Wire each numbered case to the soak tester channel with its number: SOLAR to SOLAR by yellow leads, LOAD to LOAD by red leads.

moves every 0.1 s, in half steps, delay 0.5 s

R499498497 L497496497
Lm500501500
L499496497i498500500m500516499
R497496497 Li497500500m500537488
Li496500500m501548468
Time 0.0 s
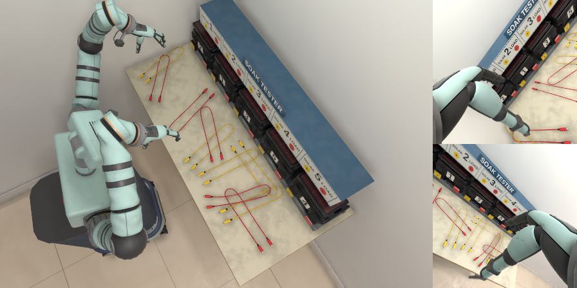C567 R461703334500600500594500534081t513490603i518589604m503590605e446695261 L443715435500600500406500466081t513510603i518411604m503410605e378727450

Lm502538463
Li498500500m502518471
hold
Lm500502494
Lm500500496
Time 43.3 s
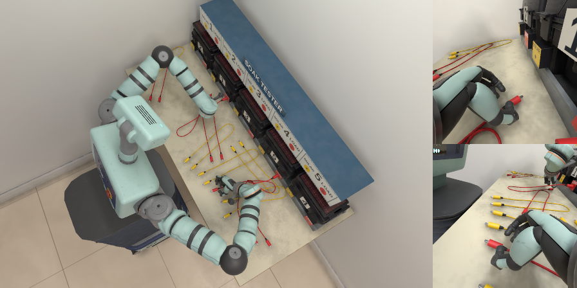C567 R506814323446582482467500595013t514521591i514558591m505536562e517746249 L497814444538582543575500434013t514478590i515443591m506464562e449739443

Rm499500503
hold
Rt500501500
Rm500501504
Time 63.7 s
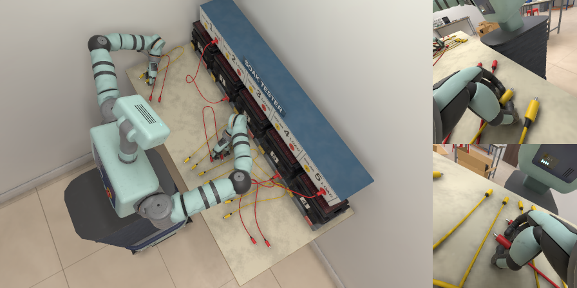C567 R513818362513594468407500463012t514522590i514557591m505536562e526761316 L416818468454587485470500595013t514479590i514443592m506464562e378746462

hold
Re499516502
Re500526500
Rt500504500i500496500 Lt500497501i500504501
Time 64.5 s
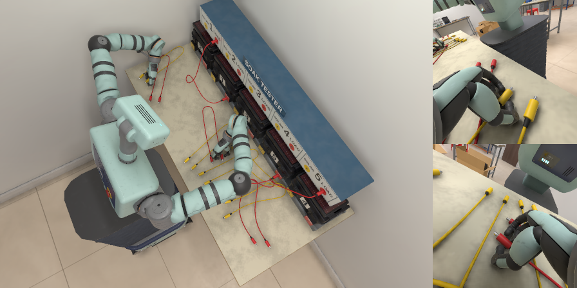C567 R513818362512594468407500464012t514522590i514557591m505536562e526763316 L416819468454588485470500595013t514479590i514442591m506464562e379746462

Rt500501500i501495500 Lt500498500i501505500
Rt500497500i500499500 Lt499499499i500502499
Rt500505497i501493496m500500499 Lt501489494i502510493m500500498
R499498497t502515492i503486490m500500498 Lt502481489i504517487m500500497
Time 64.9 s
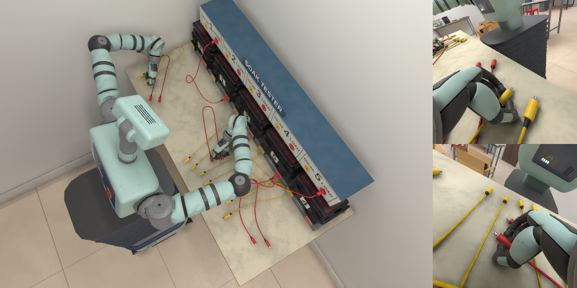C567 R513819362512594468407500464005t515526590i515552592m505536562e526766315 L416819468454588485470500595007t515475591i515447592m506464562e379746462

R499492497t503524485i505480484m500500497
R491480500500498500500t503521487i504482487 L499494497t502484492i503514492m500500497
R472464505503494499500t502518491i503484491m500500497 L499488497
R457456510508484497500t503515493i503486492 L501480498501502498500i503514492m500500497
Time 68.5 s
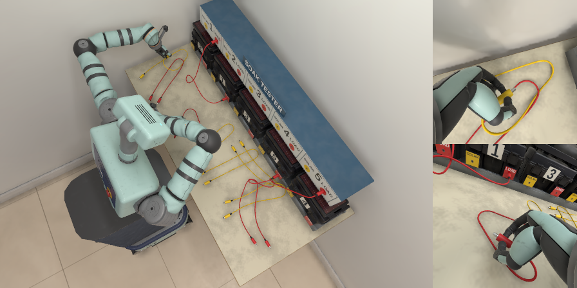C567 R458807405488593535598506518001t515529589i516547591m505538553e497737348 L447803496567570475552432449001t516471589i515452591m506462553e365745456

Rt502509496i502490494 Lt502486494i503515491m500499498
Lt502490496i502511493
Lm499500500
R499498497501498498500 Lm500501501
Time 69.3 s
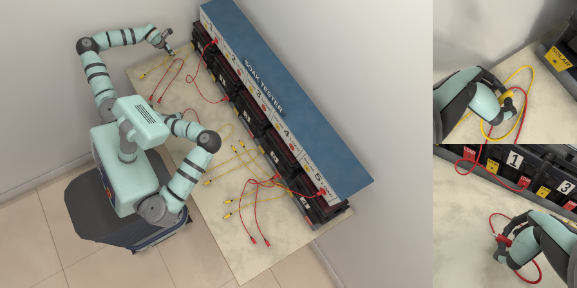C567 R456808408488594533595501531002t515528590i518548591m505538552e498742349 L451804499561573468530442425003t515472590i516452592m506461551e368744457

R498500504 L504498500503502499500
R495504511501498498500 L509500504
R494506515 L512502507503502499500
R494510513501498498500 L516502509
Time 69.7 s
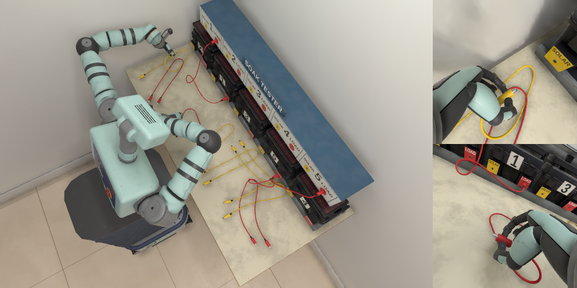C567 R456808408488594533595501531002t515528590i518547591m505538552e497742349 L451804499561573468530442425002t515472590i517452592m506462552e368744457

R497508507e498518506 L513500506502502501500
R499502502500498500500e502514501
Re503506499
R497496497 L499496497
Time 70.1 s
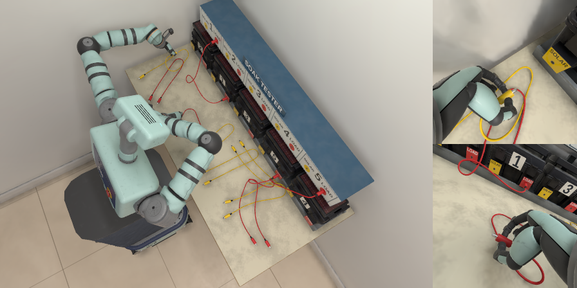C567 R456809410489594533595500532002t515528590i518547591m505538552e498746350 L453805500561573468529442424002t515472590i517452592m506462552e369744458

Rt503510496m500500501
hold
hold
R499504497 L514494504499498502500
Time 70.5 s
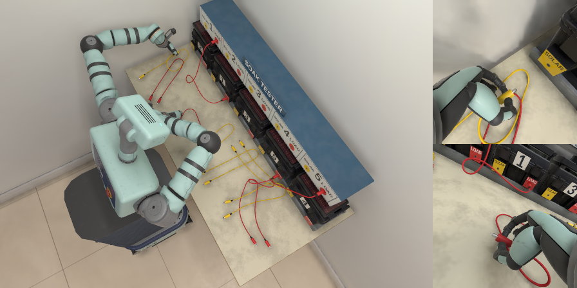C567 R456811412489594532594500533002t515528590i518547591m505538552e497749351 L455805502560573468528443423002t515472590i517452592m506462552e372743459

R499518497 L536494518498496504500
R501526498500502500500 L551496524497496507500
R502524496 L551498524497496507500t503488494i501513491
R499518497 L541498520t504485493i502515490
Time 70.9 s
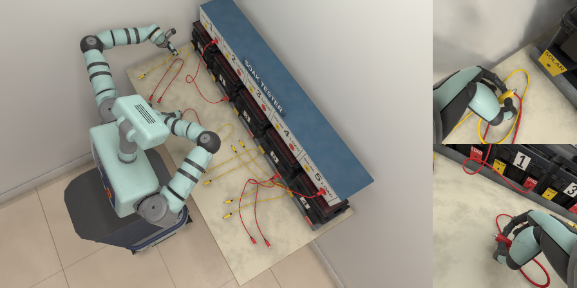C567 R455811412489594532594500533002t516528590i518547591m505538552e497749351 L455806502561573468528443423002t515472590i517452592m506462552e372743459

R497512497 L532494516501498503500t504483491i503517488e554494506
R497506497 L520494509t501480488i503519486
Lt500484491i503515490
Lt499488495i502511494
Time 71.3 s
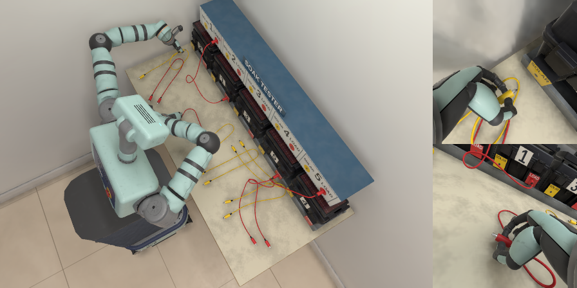C567 R455815412489594532595500533002t516528590i518547591m505538553e497751352 L463806506558575468532442425002t515472590i517452592m506462552e381743462

hold
hold
Li501512492
hold
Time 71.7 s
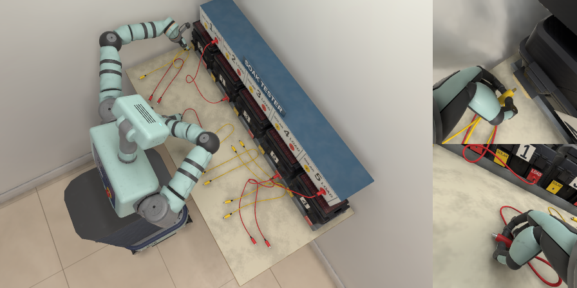C567 R455818411489594532595500533002t516528590i518547591m505538553e496753352 L469806510557576468534443426002t516472590i516453591m506462552e392742464

hold
Rt503510495
hold
hold
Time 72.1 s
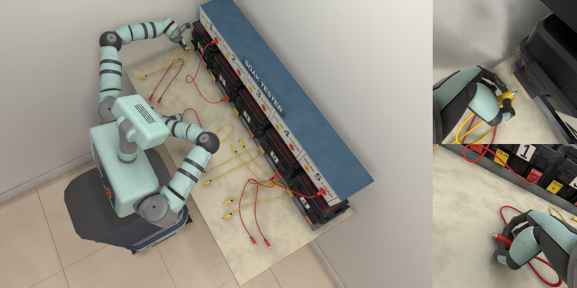C567 R455818412489594532595500533002t516528590i518547591m505538553e496753352 L469806510557576469534443425002t513471590i517452592m506462552e392742464

hold
hold
L500492500
L503490503t504489495
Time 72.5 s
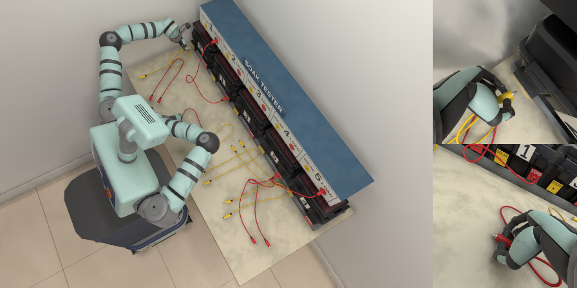C567 R455818412489594532595500533002t516528590i518547591m505538553e496753352 L469806510557576469534443425002t513472590i516452592m506462552e392742464

L503492503
L504494502
L506494501
L506496501
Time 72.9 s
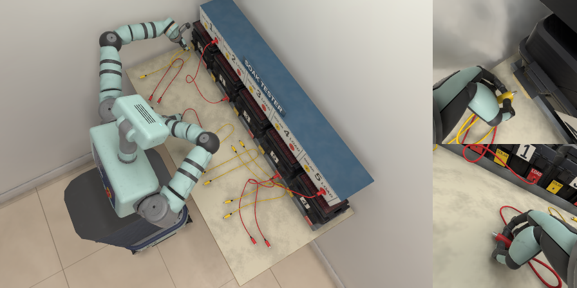C567 R455818412489594532595500533002t517528590i518547591m505538553e496753352 L469806510557576469534443425002t513472590i516452592m506462552e392742464

L506496501
L506496501
Lt505486493i503514491
Lt505484492i503516489
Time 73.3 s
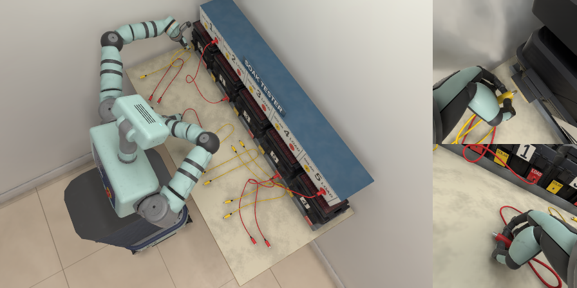C567 R455818412489594532595500533002t517528590i518547591m505538553e496753352 L470805511557576469534443425002t513472590i516452592m506462552e393742464

L503496497t506482490i504518487
Lt506480488i505520485
R501496498 Lt506478486i505521483
Lt507477485i506522482
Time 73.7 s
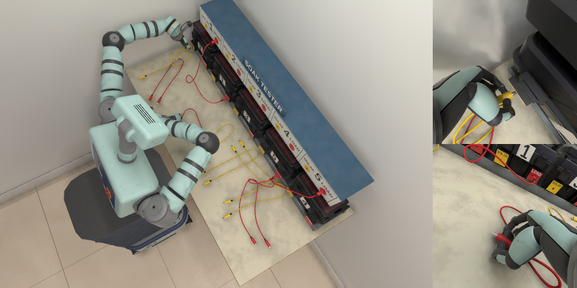C567 R455818411489594532595500533002t517528590i518547591m505538553e496753352 L471805512557576469534443425002t513472590i516453592m506462552e395742464

hold
L504494495498492506500
L507494494493482510500
L509496495493482510500
L511496496497488507500
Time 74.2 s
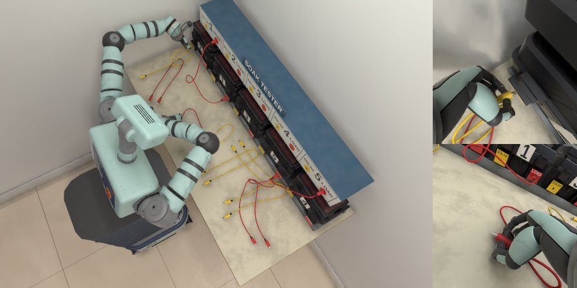C567 R455818412489594532595500533002t517528590i518547591m505538553e496753352 L471805512557576469534443425001t513471589i515453592m506462552e395742464

L512494498498492506500
L513494501498494504500
L514496502
L514496502
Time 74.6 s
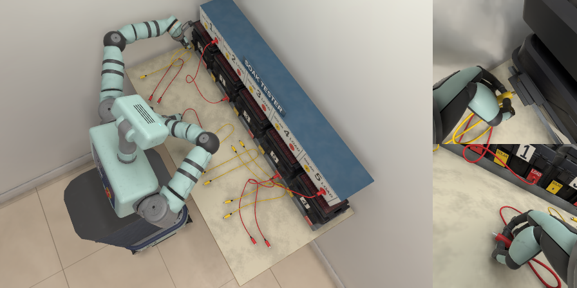C567 R455818412489594532595500533002t517528590i518547591m505538553e497753352 L472805512557577470541442429001t513471589i515453592m506462552e397741464

L511494505t506478486
L508494506
L510492502
L512490498
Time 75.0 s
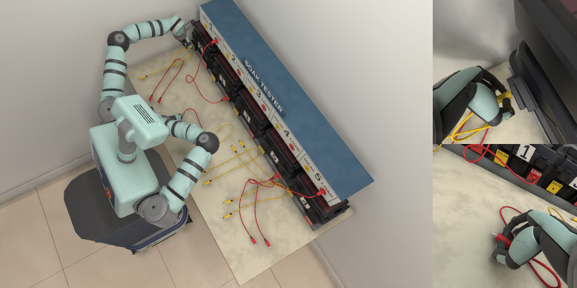C567 R455818412489594532595500533002t517528590i518547591m505538553e496753352 L473805512556579473549443434001t512471589i515453592m506462552e401741464

L512492497
L513496495
L512498498
L510498502
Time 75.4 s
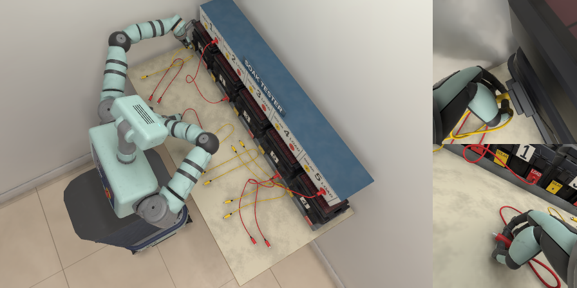C567 R455818411489594532595500533002t517528590i518547591m505538553e497753352 L473805512555579473549443434000t509470589i515453592m506462552e402742464

L508498506
L508494508
L509492504
L512492503
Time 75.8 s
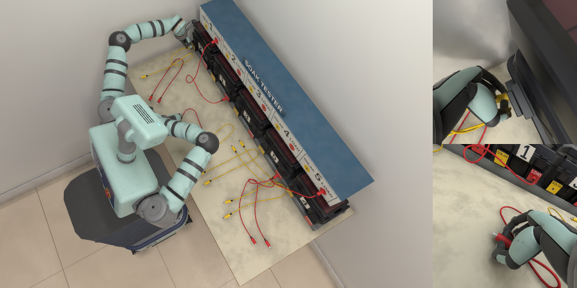C567 R455818411489594532595500533002t517528590i518547591m505538553e497753352 L474805512556579473549443434000t508470589i515453592m506462552e402741464

L513492501
hold
hold
L500492496
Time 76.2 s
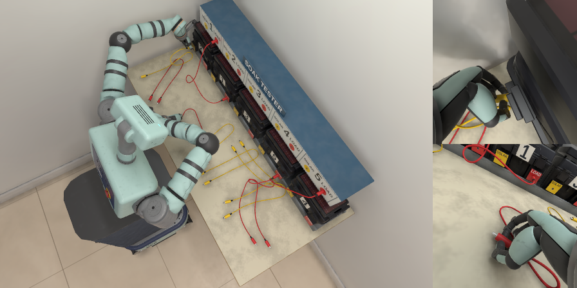C567 R455818411489594532595500533002t517528590i518547591m505538553e497753352 L474805512555579473549443434000t506470589i516454592m506462552e403742464

L491492490
L488492488
L488492488
hold
L492494492
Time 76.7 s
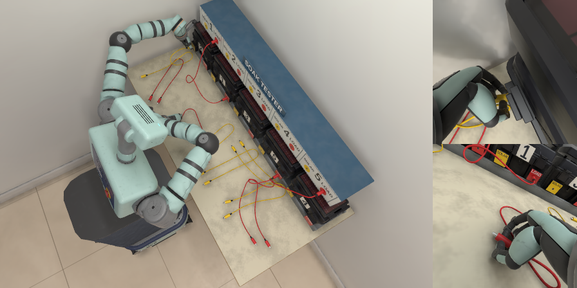C567 R455818411489594532595500533002t517528590i518547591m505538553e497753352 L474805512556579473550443435000t506469589i515453592m506462552e403742464

Lt507479486i505520484
Rt502510496i500489493 Lt506483490i504517488
Lt506487493i503514491m500499499
Lt506490495i502511493
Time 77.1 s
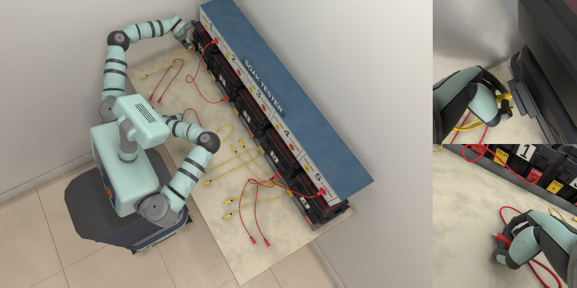C567 R456818412489594532595500532002t517528590i518547591m505538553e497753352 L473805511555579473549443434000t509470590i515453592m506462552e399741464

Ri501490494
Lm500500501
hold
hold
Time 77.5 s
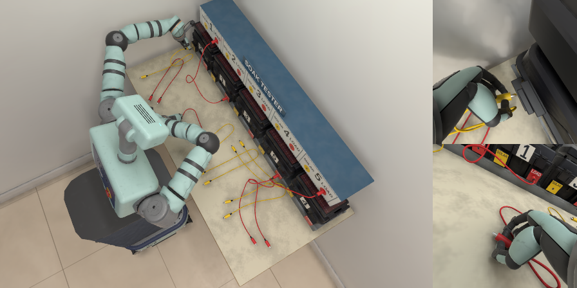C567 R455818412489594532595500533002t517528590i517547591m505538553e496753352 L472805511555579473549443434000t509471589i516453592m506462552e399741464

hold
L491496500
L487496505
hold
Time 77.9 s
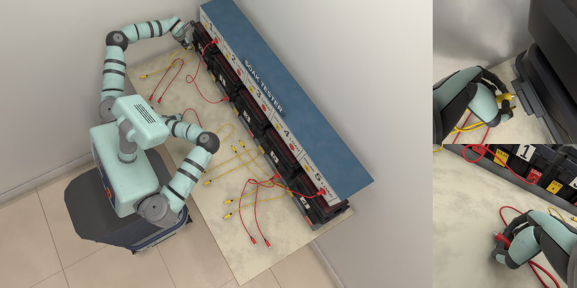C567 R455818412489594532595500533002t518528590i517547591m505538553e496753352 L472805511555579473549443434002t510471590i517453592m506461551e398741464

L500496500
L504496500
L506496501t504489495
L506496501
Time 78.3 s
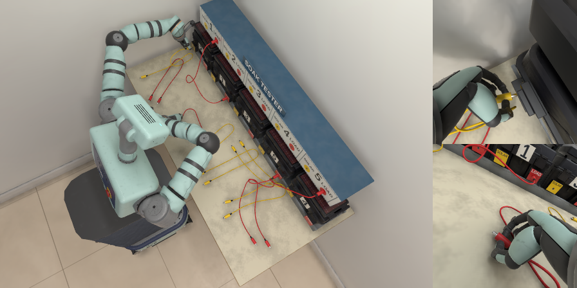C567 R455818412489594532595500533002t518528590i518547591m505538553e496753352 L471805511555579473549443434002t510472589i517453592m506462552e398741464

L506494501t504488494
Lt505486493i501514491
L505496498t506484491i502516489
Lt507482490i502517487
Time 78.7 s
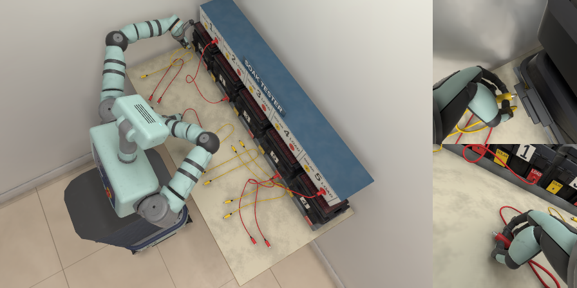C567 R455818412489594532595500533002t518528590i518547591m505538553e496753352 L471805512555579473549443434002t510472589i517453592m506462552e398741464

Lt509480488i503518486
Lt511478486i504519484
hold
Lt511482491i503515488
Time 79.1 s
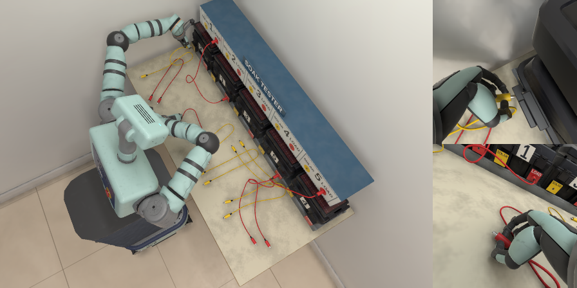C567 R455818412489594532595500533002t518528590i518547591m505538553e496753352 L471805513555579473549443434000t507471589i517454591m506462552e400742464

Lt511485493i503513490
hold
hold
L505496493
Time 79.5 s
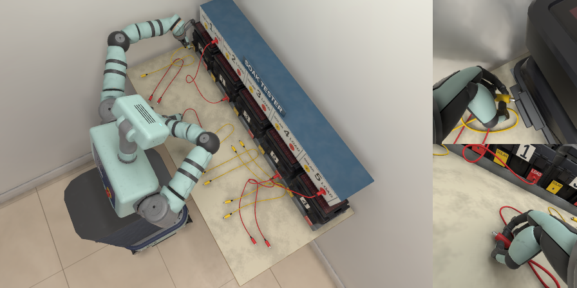C567 R455818412489594532595500533002t518528590i518547591m505538553e496753352 L472805513555579473549443434000t505470588i516456591m506461552e400742464

L508496491
L511494494t511484491i503515489
L513494499t512481489i504516487
L513496501t512480488i504518485
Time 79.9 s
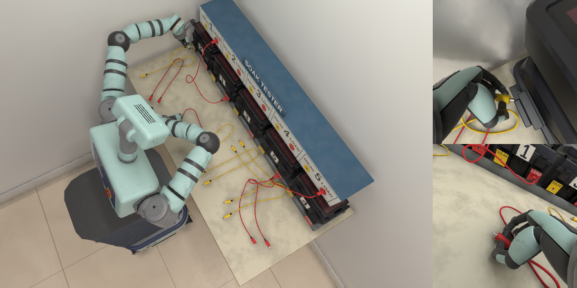C567 R455818412489594532595500533002t518528590i518547591m505538553e496753352 L472805513555579473549443434000t505470588i516455591m506461552e400741464

L513496501t513479487i504518484
L513496501t515480488i504516485m500501500
L511494500500500500500t516477487i504519484
R501498498 L512494503
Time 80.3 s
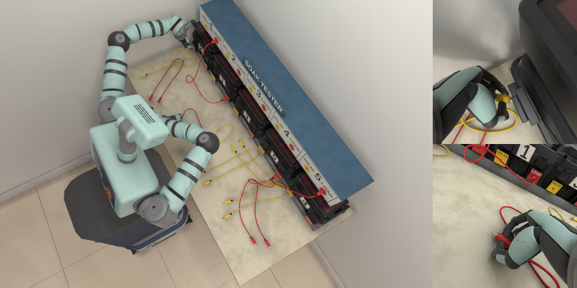C567 R455818411489594532595500533002t518528590i518547591m505538553e496753352 L473805512555579473549443434000t504470588i516456591m506461552e401741464

L509492504
L512492503t517476485i505519481
L515492500t516479488i504517484
L516494498t516480490i503515487m500500501
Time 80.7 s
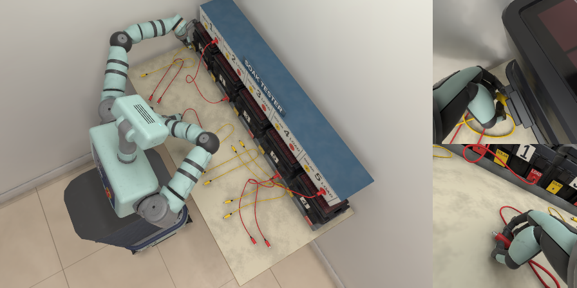C567 R455818411489594532595500533002t518528590i518547591m505538553e496753352 L474805513555579473549443434000t501468587i517459590m506462553e403742464

L517498496t516482491i503514488
L518500499
L517502501t516483491i503513489m500500502
L515500505t516481490i503514489
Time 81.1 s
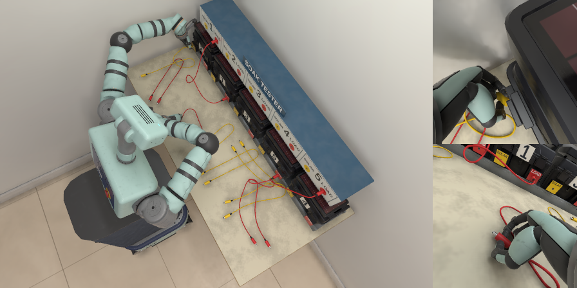C567 R455818411489594532595500533002t518528590i518547591m505538553e497753352 L474805513555579473549443435000t501467588i517459591m506462552e404742464

L515498506t517480489i503514488
L517496505
L519494502t517482490i503512490
hold
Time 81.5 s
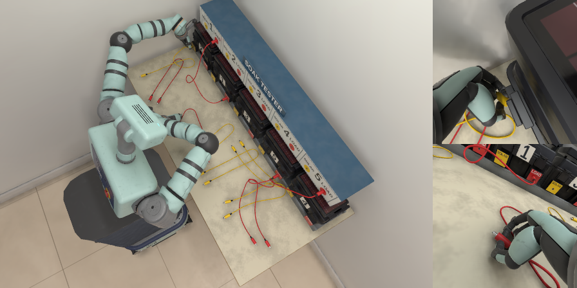C567 R455818411489594532595500533002t518528590i518547591m505538553e497753352 L474805513555579473550443435000t500467589i517460591m506462553e404742464

Lt517481489i503514488
Rt500510496i500490493
Lt517480488i504515487
L516496503
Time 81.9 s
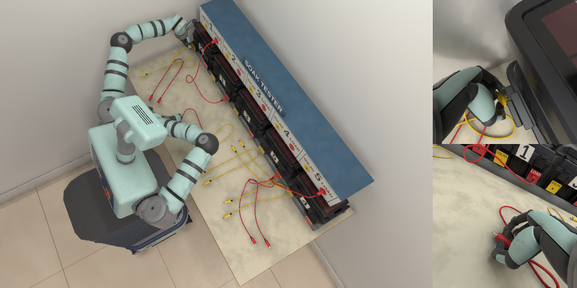C567 R455818411489594532595500533002t518528590i518547591m505538553e497753352 L474805513555579473549443435000t500467589i517460591m506462555e404743464

L504500500
Ri502491495 L492504499
L491504496t517483491i503511491
Lt518475481i503514489
